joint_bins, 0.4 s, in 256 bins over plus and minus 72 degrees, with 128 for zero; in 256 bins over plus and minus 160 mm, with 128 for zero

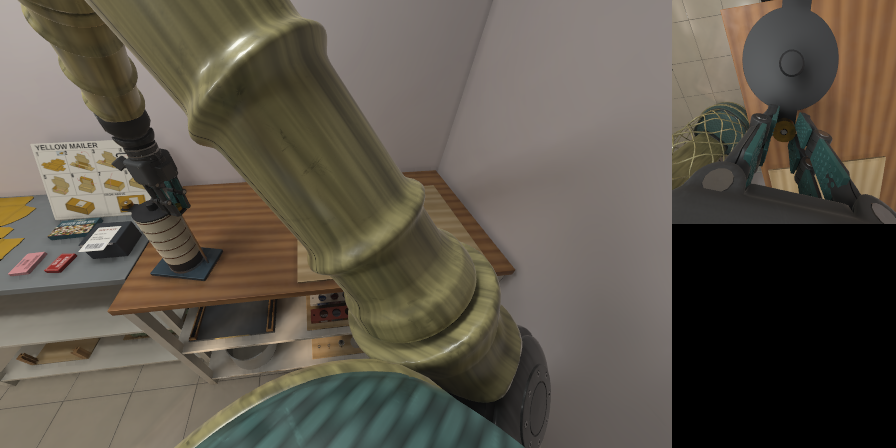R joints 146 -13 0 94 14 -51 151, 785 -101 267, 0 0 -100, 47 -88 0, 24. Torso joints 674. Base. Head -44 43. Camera 110 -58 678, 53 -51 -68, -69 -72 0

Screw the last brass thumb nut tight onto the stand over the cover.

128 128 128 128 128 128 128 80 128 128 128 128 128 128
